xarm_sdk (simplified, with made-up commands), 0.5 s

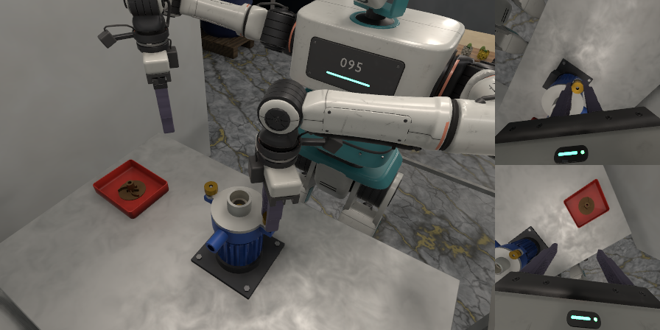R 388 -336 268, 0 0 -100, -62 -79 0, 100. L 452 11 205, 0 0 -100, 69 72 0, 27. Base. Camera 785 188 708, -59 -41 -69, -59 81 2
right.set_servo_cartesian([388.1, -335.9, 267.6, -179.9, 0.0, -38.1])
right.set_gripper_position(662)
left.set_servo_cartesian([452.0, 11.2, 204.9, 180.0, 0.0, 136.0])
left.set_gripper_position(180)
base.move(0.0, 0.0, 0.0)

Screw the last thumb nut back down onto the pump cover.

right.set_servo_cartesian([388.2, -335.9, 267.5, -179.9, 0.0, -38.1])
left.set_servo_cartesian([452.0, 11.2, 204.9, 180.0, 0.0, 72.7])
left.set_gripper_position(0)
base.move(-0.2, 0.0, 0.0)
